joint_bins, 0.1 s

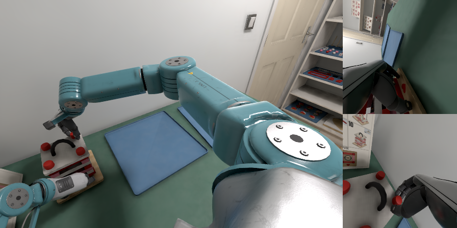R joints 96 43 -96 84 59 -59 55, 640 -259 145, 0 -1 -100, 100 -6 0, 27, tips 15 26 124, 24 67 125, 6 67 125. L joints 72 -6 -85 51 92 -37 -81, 540 -168 23, 47 -22 -86, 40 92 -2, 47, tips 10 -4 123, 13 -89 125, 6 -43 73. Torso joints 290. Base. Head -59 37. Camera 118 -74 559, 41 -68 -60, -86 -52 0

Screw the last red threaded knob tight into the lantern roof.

128 129 126 119 157 141 78 72 128 128 128 128 128 128 128 128 128 126 127 129 125 129 128 125 121 128 128 128 128 128 128 128 128 128 130 128 128 128 128 128
